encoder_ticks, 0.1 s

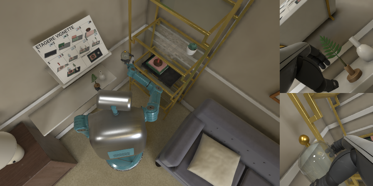R joints 67 26 -57 86 -6 -55 143, 756 -137 943, 76 56 -33, 59 -80 0, 83, tips 15 -3 125, 21 97 126, 4 94 125. L joints 13 8 -55 131 -80 -91 56, 442 145 885, 65 37 -66, -57 -34 -75, 42, tips 15 -18 125, 21 -75 126, 4 -76 125. Torso joints 209. Base. Camera -242 -48 2169, 43 -12 -89, -16 -99 5
2813,2345,1397,3025,1982,1417,3673,83,15,-3,125,21,97,126,4,94,125,2192,2137,1425,3533,1143,1013,2688,42,15,-18,125,21,-75,126,4,-76,125,209,0,0,2048

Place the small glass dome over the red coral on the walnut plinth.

2822,2377,1424,3043,1986,1354,3677,68,15,11,126,21,93,127,4,86,124,2192,2137,1426,3533,1143,1013,2687,42,15,-18,125,21,-76,126,4,-76,125,209,0,0,2048
